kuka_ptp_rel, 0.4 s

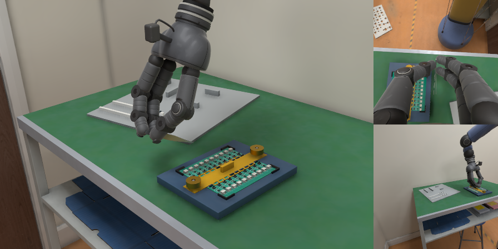R joints 108 24 -132 96 -72 38 52, 665 -199 879, -49 -8 -87, -18 98 2, 0, tips 0 -11 177, 15 10 178, -15 11 178. Torso joints 685. Camera 390 -819 1189, 43 80 -41, 87 -50 -5

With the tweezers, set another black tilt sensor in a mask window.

PTP_REL {A1 -0.68, A2 -4.98, A3 4.73, A4 3.58, A5 3.14, A6 -5.13, A7 6.32}
